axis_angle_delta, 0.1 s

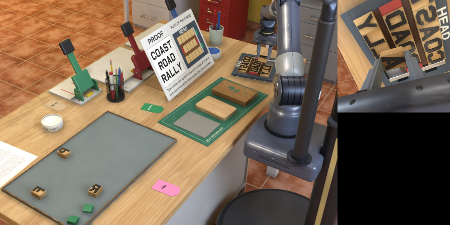R 359 -440 82, 0 0 -100, 99 13 0, 41. Base. Camera -417 1539 1189, 46 -68 -57, -83 -56 0

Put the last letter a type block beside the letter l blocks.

position: -1.4 -3.0 -0.8; rotation: -0.05 0.09 0.99 5.0; gripper: 3.5
base: 0.0 0.0 0.0
